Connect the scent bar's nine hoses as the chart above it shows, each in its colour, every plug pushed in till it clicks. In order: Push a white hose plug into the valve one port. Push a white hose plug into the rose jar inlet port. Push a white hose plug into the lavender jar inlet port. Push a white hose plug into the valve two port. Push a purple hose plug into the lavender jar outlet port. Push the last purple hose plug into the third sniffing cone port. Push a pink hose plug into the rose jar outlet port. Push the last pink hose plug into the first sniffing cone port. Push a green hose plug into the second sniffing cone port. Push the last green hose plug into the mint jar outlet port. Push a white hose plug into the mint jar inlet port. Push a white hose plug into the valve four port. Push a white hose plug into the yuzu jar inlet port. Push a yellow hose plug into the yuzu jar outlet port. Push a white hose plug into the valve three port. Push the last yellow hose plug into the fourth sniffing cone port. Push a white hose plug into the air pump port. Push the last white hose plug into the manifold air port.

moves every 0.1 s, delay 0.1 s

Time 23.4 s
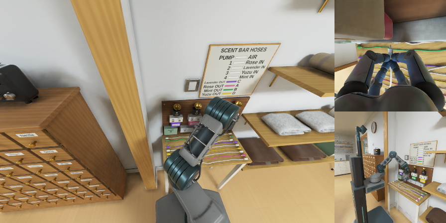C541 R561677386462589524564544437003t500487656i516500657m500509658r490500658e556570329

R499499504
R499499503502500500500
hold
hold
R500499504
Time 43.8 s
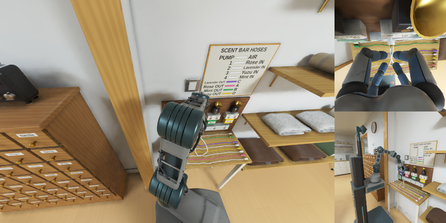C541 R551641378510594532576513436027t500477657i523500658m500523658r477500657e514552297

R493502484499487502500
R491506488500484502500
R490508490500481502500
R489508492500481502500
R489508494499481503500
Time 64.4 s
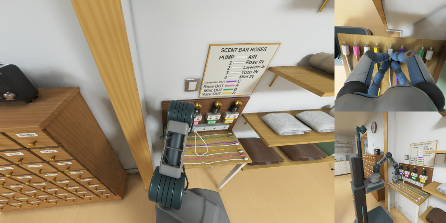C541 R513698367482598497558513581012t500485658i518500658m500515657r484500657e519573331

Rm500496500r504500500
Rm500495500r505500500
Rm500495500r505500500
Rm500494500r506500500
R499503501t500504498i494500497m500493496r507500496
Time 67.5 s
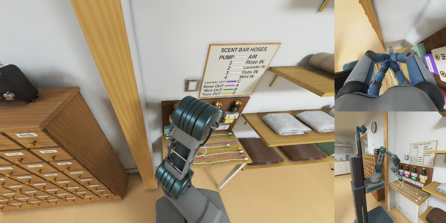C541 R514646360446583512572539557005t500486657i516500657m500511658r488500658e525553305

R504497499499519499500t500522486i467500477m500465474r535500474
R503499499499519498500t500519488i471500480m500469477r532500477
R503499500499519498500t500522486i467500476m500465473r536500473
R503498501499519498500t500524484i464500473m500463470r538500470
R502498501499520498500m500462469r539500469
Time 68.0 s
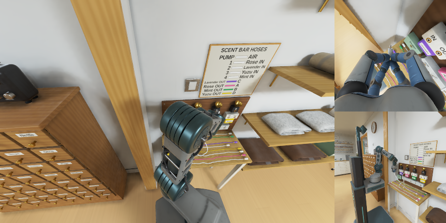C541 R516645360455585528588538529005t500486657i516500657m500510657r488500658e517551295

R501499501499520498500t500525483i463500471m500461468r540500468
R500500502499519498500t500526482i462500470m500461467r540500466
R501500503499519498500i461500469m500460466r541500465
R500501503499519497500t500527481i460500468m500459465r542500464
R500502504499519496500
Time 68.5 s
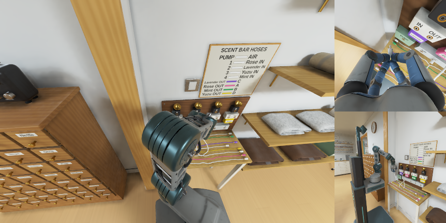C542 R517645362470587540594535495004t500486657i516500657m500510657r488500658e508551286

R500503505499519495500t500528480i459500466m500458463r543500462
R500503507500519494500
R499504507500519494500
R499504508499519495500
R500504509498519495500
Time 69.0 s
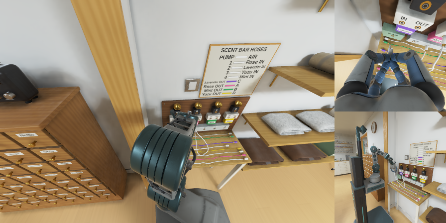C541 R517647365493589545589527462004t500486656i516500657m500509657r488500658e505551278

R499503512498516495500
R498503515499513496500e497503513
R498502517500509497500e496504516
R498501516500505498500
R499500514t500527481i460500468m500460465r542500464
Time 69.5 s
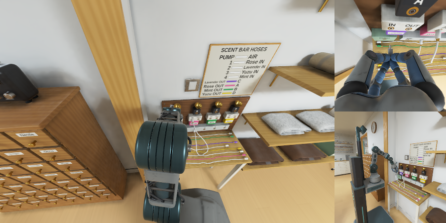C541 R517648373509590543578520441004t500486656i516500657m500509657r488500658e504552283

R500501509t500522486i466500476m500466474r536500473
R500500504t500519489i471500481m500470479r531500478
R500500502t500514492i479500487m500478486r524500485
R500500501t500513493i479500488r523500485
hold
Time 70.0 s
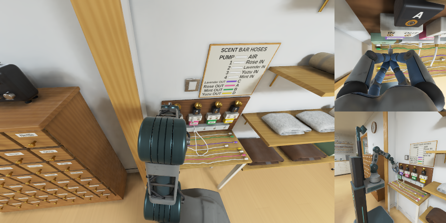C542 R517648376510590543578520441004t500486657i516500657m500510657r487500658e504552287

Rr524500485
hold
hold
R500499501498500500500
R499498504496501500500
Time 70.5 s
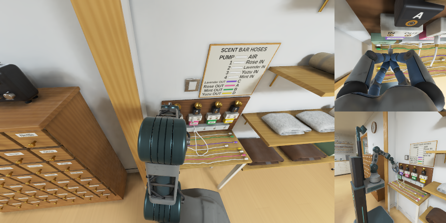C541 R517648376510590543578520441004t500486657i516500657m500510657r487500658e504552287

R499497508493501499500
R500496510490501499500
R500496511490501499500
R500497511493501500500
R499498509496500500500
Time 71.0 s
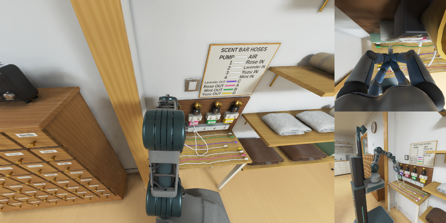C542 R517647380512595529577510437005t500486657i516500657m500510657r487500658e505554295

R499499507
R500499506501500500500
R500500504502501500500
R500500503502500500500
R501500503502500500500t500516490i475500484m500473482r528500481
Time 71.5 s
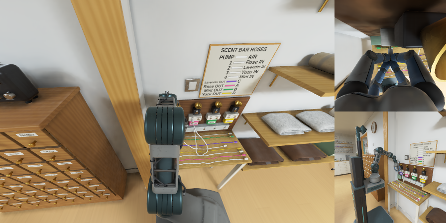C541 R516646383512595528577509437005t500486657i516500657m500510657r487500658e505555299

Rt500519488i471500480m500469478r532500477
Rt500522485i467500476m500466473r536500472
R500499502501500500500t500525483i463500472m500462469r540500468
Rt500527481i460500468m500459465r543500464
Rt500529480i458500465m500458462r544500461
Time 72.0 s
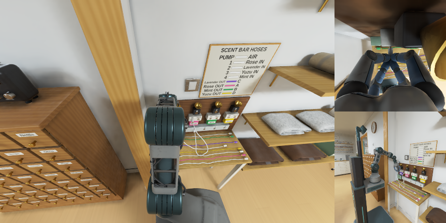C541 R516646383512595530577510437004t500486656i516500657m500509657r488500658e505554299

R500499503
R500499505
R500498508
R500498510
R500499512
R500499513
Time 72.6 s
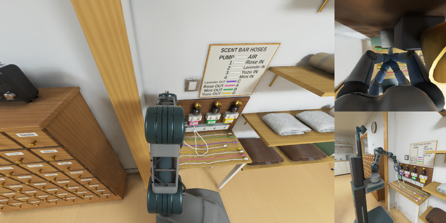C541 R516646384512595529577509437004t500486656i516500657m500509657r488500658e505555300

R500499514
hold
hold
R500500507
R500500503
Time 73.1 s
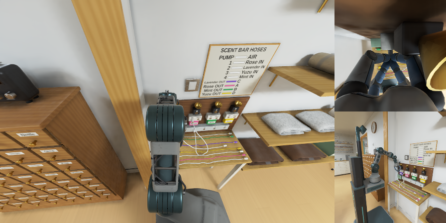C541 R516646386512595528577509437003t500486656i516500657m500509657r488500658e505555302

R500500500
R500500497
hold
Rt500526482i461500470m500461467r541500466
Rt500528479i458500465m500458462r544500461
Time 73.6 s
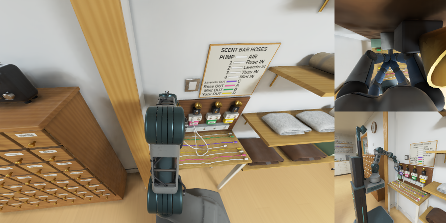C542 R516646385512595530577511437004t500486656i516500657m500509657r488500658e505555299

hold
Rt500529480
Rt500526482i461500469m500462467r540500466
Rt500513491i477500485m500480484r522500483
Rt500497499i499500497m500504497r499500496
Rt500491502i507500501m500513501r490500500
Rt500490502i509500501m500514501r489500500
Ri509500502m500514502r489500501
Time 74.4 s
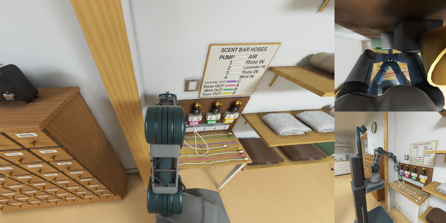C542 R516646385512595530577511437011t500483656i516500655m500514655r484500656e505555299

Rt500498500i504500501m500505501r496500500
Ri500500501m500500501
R500499499i499500500m500498500r502500500
R500498498
R500496494
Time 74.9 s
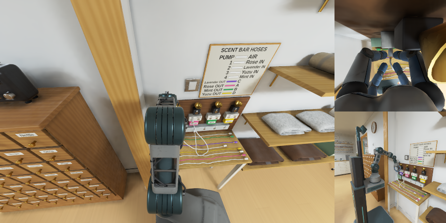C541 R516646384512595530577510437028t500477657i523500658m500524658r476500657e505554299

R501493490
R501490483500500501500
R501488475
R506487470500502502500
R514488467500506503500
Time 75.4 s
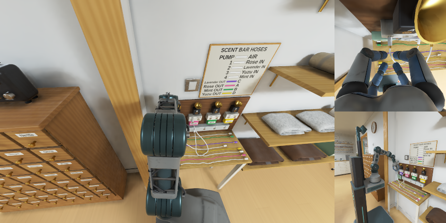C541 R516641375511595531577512437027t500477657i523500657m500523657r477500657e505552290

R523490466501510504500
R531492466501514504500
R537493468501516504500
R541494470502518505500
R543498474502519504500
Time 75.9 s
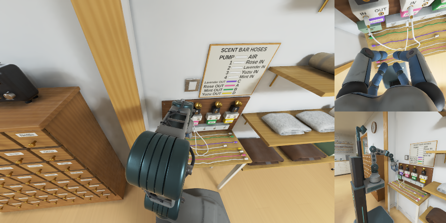C541 R532636358510594531560519422027t500477657i523500657m500523657r477500657e503551274

R543502480502519503500
R543509489501519502500
R544515497500519501500
R545519503500519500500
R546521506500520500500
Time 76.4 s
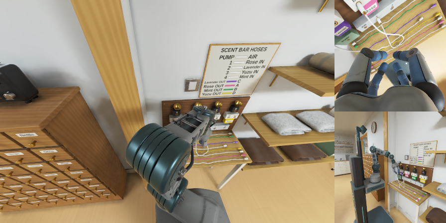C541 R555640351517594529529524407027t500477657i523500657m500523657r477500657e503551277

R546522507500520499500
R546522508500519499500
R545522509500518499500
R542524510500517499500
R538527513500515499500
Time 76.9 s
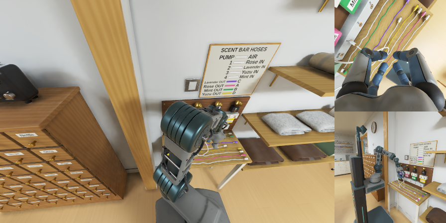C541 R579652355525594521495523403027t500477657i523500657m500523657r477500657e518552296

R533529514500513500500
R529531515500511500500
R527532517501510500500e529519530
R526533518501509499500e528523530
R525534517500509499500
